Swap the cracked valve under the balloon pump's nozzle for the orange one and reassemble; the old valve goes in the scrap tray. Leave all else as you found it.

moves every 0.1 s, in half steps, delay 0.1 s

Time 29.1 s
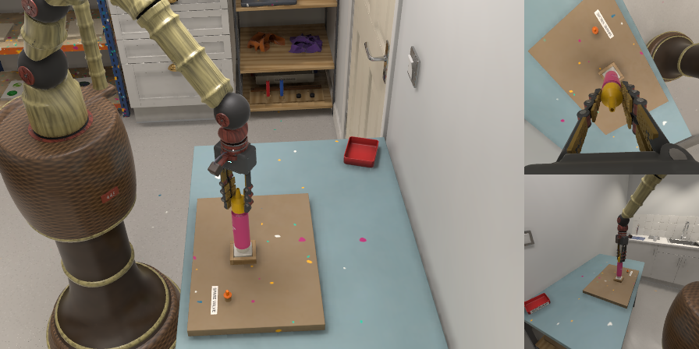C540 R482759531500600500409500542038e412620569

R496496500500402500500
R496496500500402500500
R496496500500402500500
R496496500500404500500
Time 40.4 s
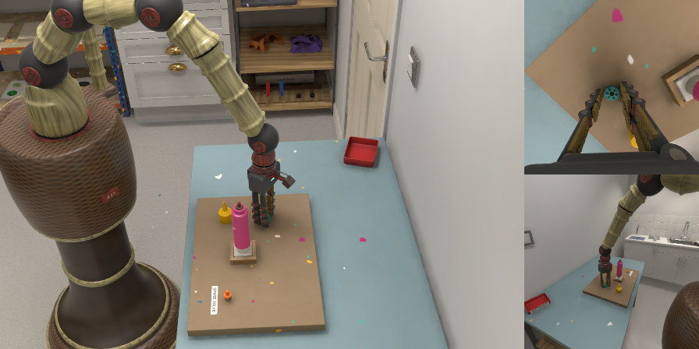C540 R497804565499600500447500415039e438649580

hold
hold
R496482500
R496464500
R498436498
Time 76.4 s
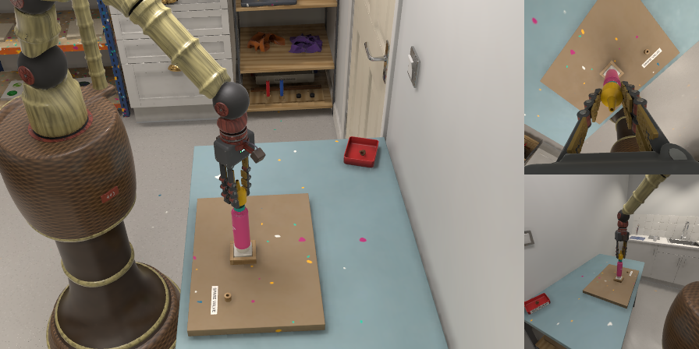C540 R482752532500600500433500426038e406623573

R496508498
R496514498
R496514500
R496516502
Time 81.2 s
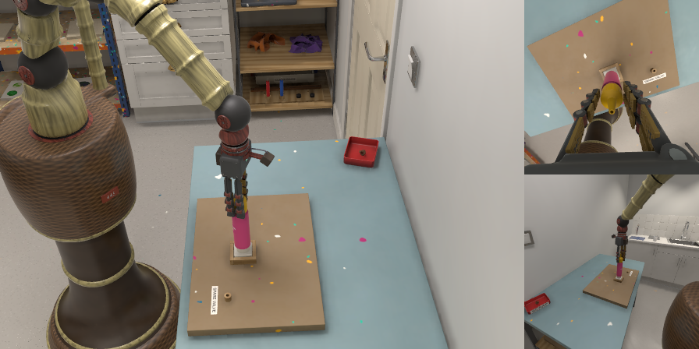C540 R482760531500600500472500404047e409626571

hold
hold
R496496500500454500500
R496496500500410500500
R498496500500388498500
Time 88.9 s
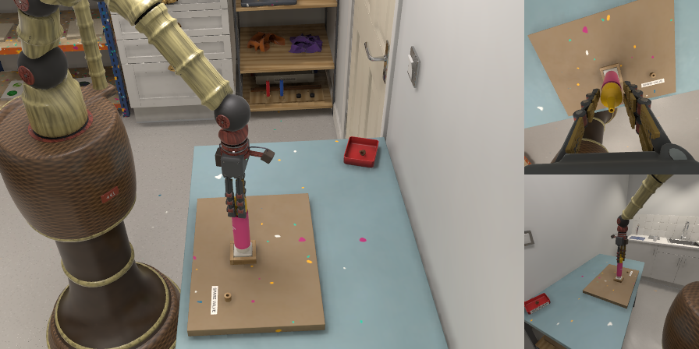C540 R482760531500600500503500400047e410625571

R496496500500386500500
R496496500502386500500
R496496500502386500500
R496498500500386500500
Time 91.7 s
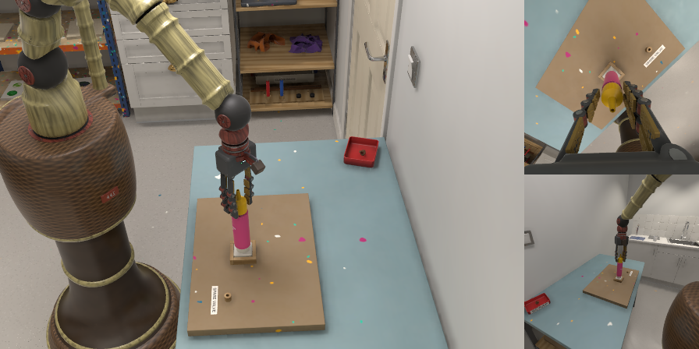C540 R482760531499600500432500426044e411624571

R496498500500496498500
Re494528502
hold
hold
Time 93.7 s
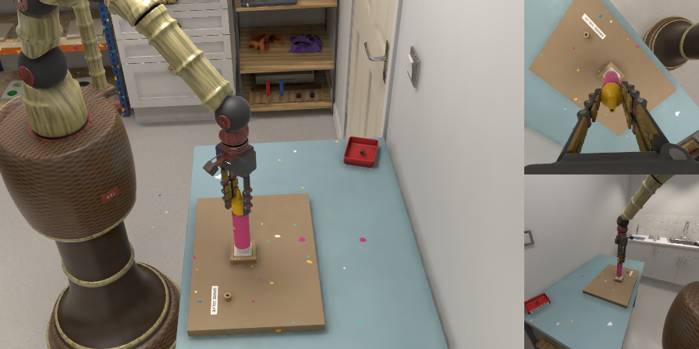C540 R482760531500600500433500574038e410626571

R498498500500614500500
R498498500498614500500
R498498500498616500500
R496498500498616498500
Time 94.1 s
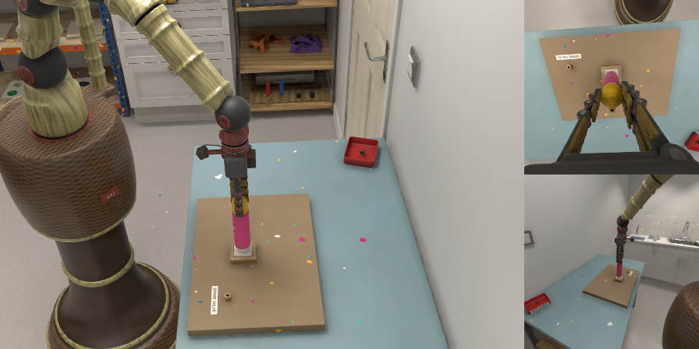C540 R482760531499600500509500600038e410626571

R496498500498616498500
R496498500498616500500
R498498498498616500500
R498498498498614500500
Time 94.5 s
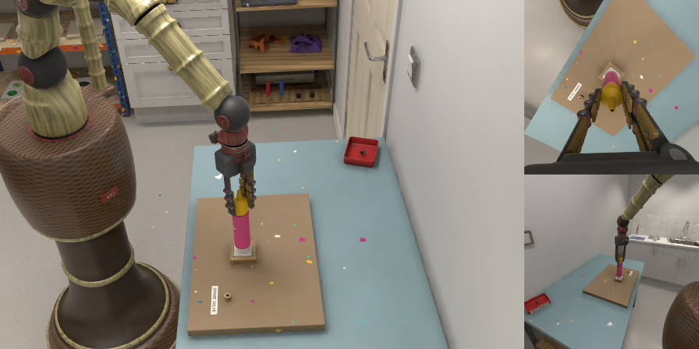C540 R482760532500600500580500560038e410626571

R496498500498614500500
R496498500498616500500
R496498500498616500500
R496498500500616500500
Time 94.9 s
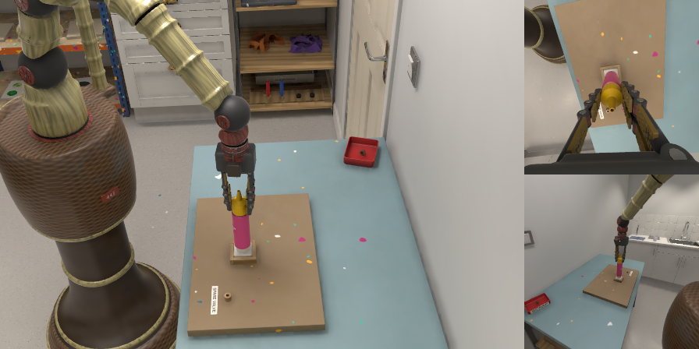C540 R482760531500600500598500481038e410626571

R496498500500616500500
R496498500500616500500
R496498500500616500500
R498498500500616500500
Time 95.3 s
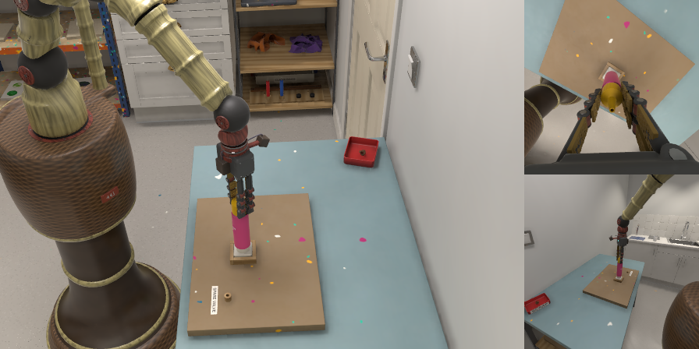C540 R482761531500600500542500409038e410625571

R498498500500614502500
R498498500500608500510
R496498500500570500509
hold
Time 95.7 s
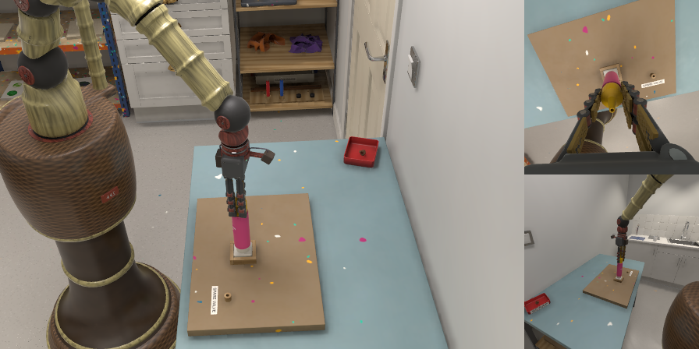C540 R482761531500600500476500403038e410625571

R498496500500504500500
R498496500
hold
hold
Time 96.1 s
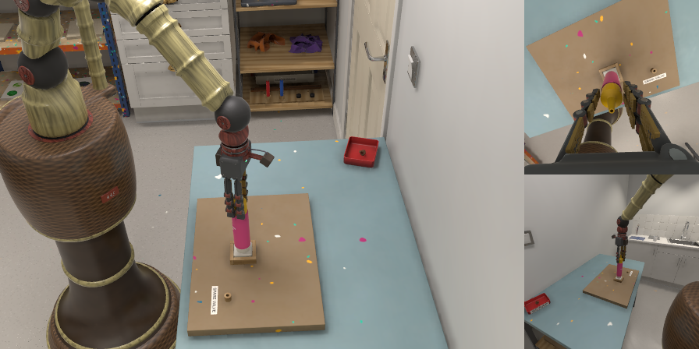C540 R482761531500600500472500404047e410625571

hold
R496496500500460500500
R496496500500422500500
R496496500500404500500
R496496500502402500500
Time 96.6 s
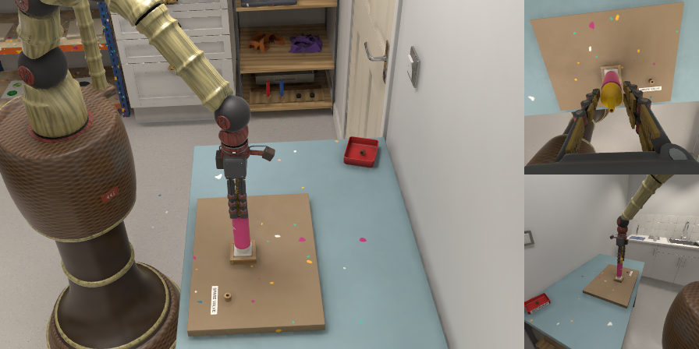C540 R482761531500600500516500401047e410625571

R496496500502402500500
R498496500500404500500
R498496500500404500500
R496496500500402500500
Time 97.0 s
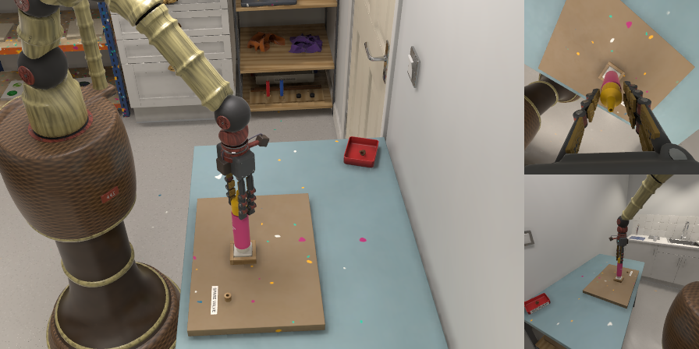C540 R482761531500600500576500435047e410625571

R496496500502402500500
R496496500502404500500
R496496500500404500500
R496498500500408500481
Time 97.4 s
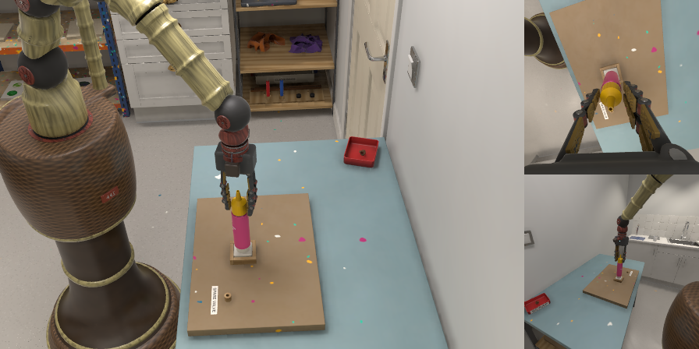C540 R482761531500600500600500500047e410625571

R496496502500434500500
R496496500500466500500
R496496500500488500500
hold
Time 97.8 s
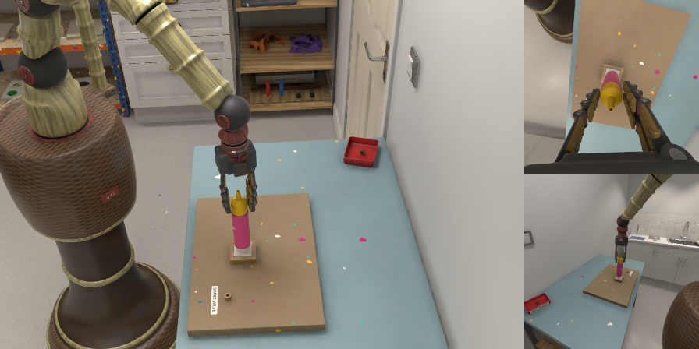C540 R482761532500600500595501531044e410625571

hold
R498498500
hold
hold
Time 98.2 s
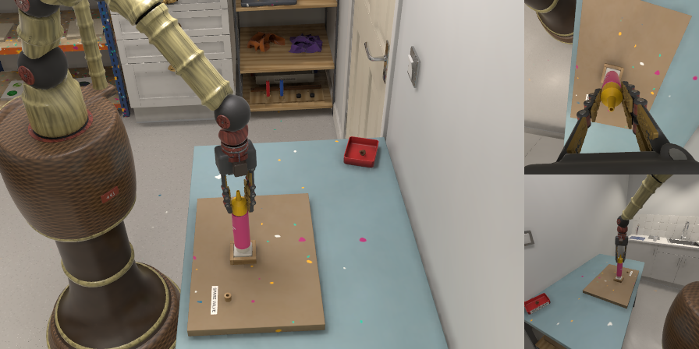C540 R482761531500600500595501531038e410625571

R498498500500538498500
R496498500500576498500
R496498500500594498500
R498498500500594498500
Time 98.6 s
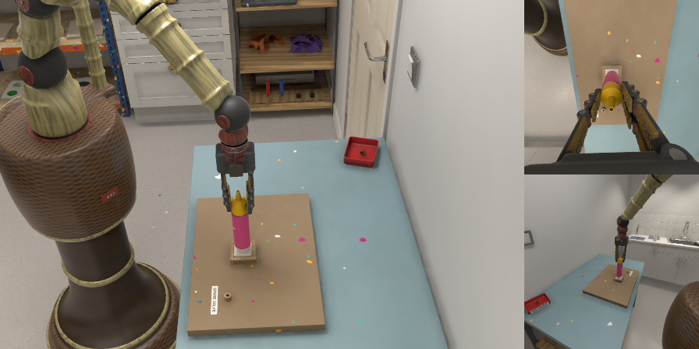C540 R482761531500600500599500488038e410625571

R498498500500594500500
R498498500500594500500
R498498500498596498500
R496498500498594498500
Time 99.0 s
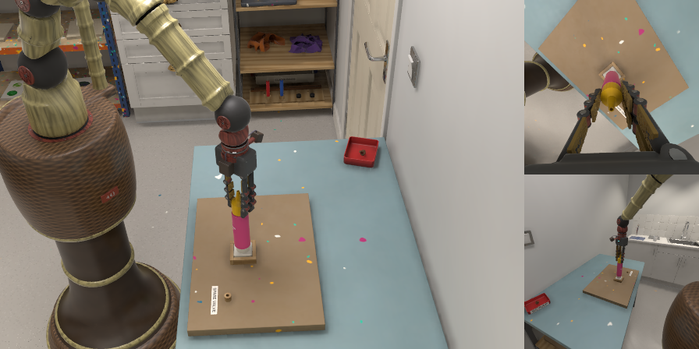C540 R482761531499600500576501435038e411625571

R496498500498580500500
R498498500498562500500
R498498500498536500500
hold
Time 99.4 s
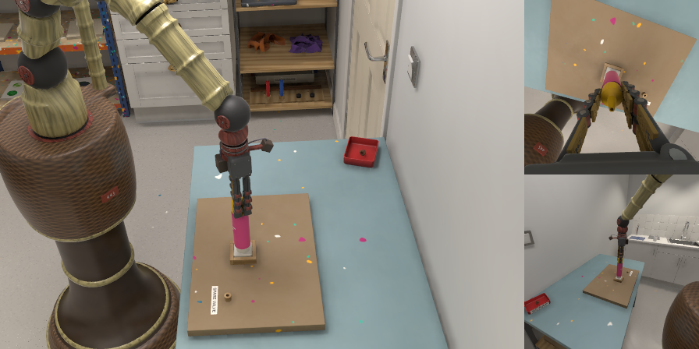C540 R482761532500600500534500406038e411625571

hold
hold
R496498500500504500516
hold
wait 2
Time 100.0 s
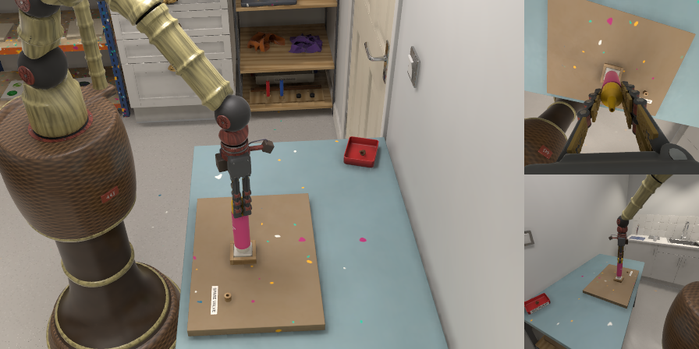C540 R482761532500600500532500405039e411625571

hold
hold
hold
hold
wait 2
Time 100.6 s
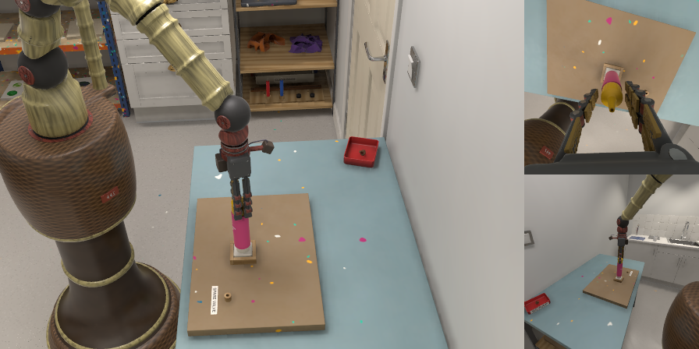C540 R482761532499600500531500405054e411625571

R498480500
R498458500
R498422498
R496396500500500498536
R490388502
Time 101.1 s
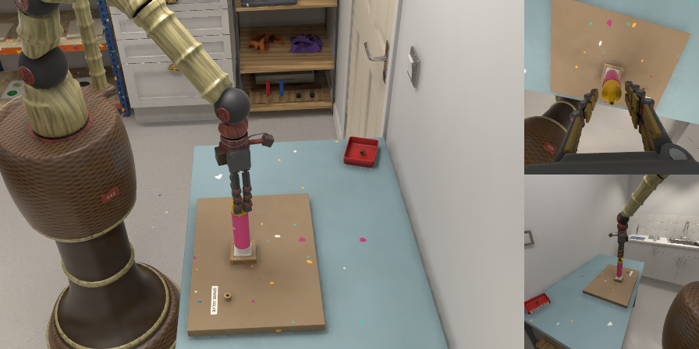C540 R482753532500600500531500405054e408621573

R484398508
R472414513
R462428521
R460452521
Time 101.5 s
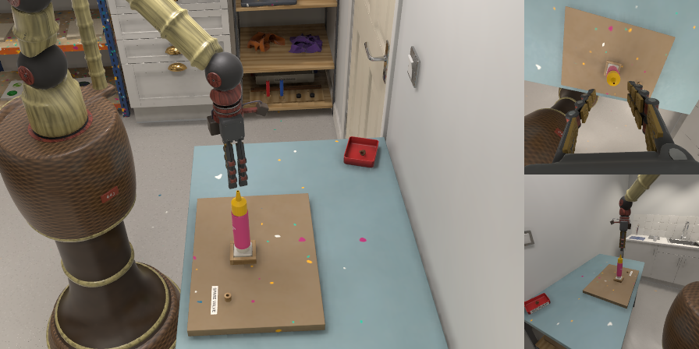C540 R479732533501600499531499405067e398611578

R470472515
R482488508
R494496502502500502500
hold
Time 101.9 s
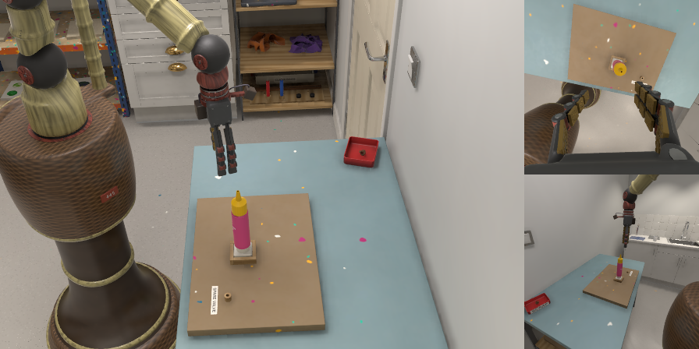C540 R473726536501600499531499405090e392607581

hold
hold
hold
R492496502
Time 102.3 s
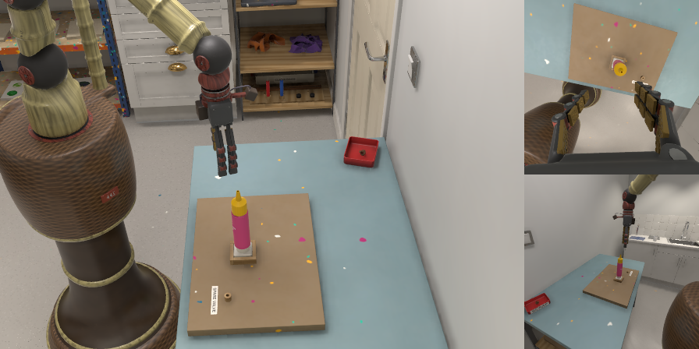C540 R473726536500600500531500405090e392607581

hold
R494496500
hold
hold
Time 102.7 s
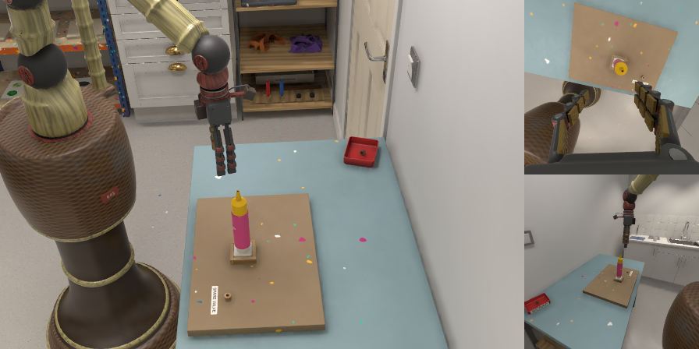C540 R473726537500600500531500405090e391607581

hold
hold
hold
hold
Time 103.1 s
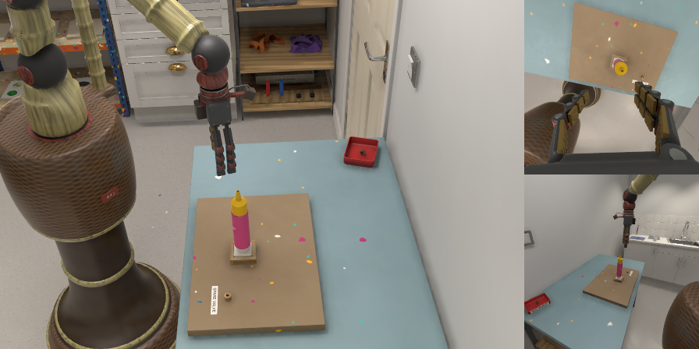C540 R473726537500600500531500405090e391607581

hold
hold
hold
hold
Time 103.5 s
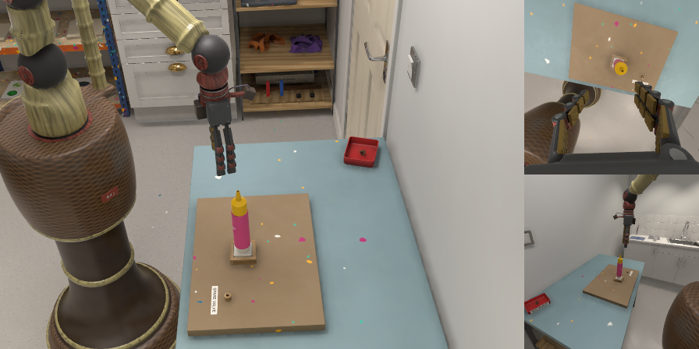C540 R473726537500600500531500405090e391607581

done
